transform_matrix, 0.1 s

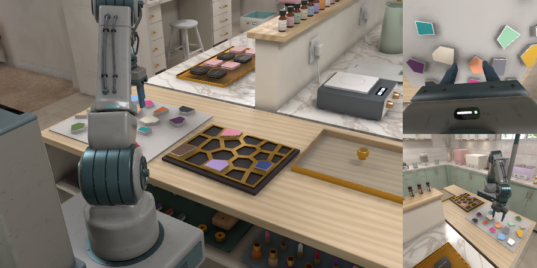R 508 387 62, 4 1 -100, -15 99 0, 60. Camera -381 -544 609, 71 53 -47, 57 -82 -5
matrix: -0.988 -0.147 0.041 0.508 -0.147 0.989 0.007 0.387 -0.042 0.001 -0.999 0.062; gripper: 0.060

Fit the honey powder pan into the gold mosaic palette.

matrix: -0.987 -0.156 0.050 0.501 -0.156 0.988 0.006 0.446 -0.050 -0.002 -0.999 0.062
